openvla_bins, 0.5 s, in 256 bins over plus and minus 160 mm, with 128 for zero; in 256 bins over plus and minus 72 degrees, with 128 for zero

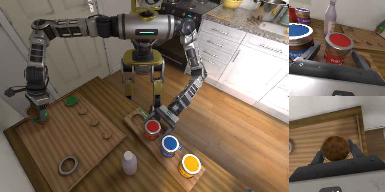R -507 88 656, -30 84 45, -79 -49 38, 69. L 43 161 664, -74 63 -23, -65 -60 47, 101. Base. Camera 674, 4 -65 -76

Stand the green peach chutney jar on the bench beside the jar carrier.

224 117 143 131 114 109 141 161 86 154 129 132 130 234 128 128 128
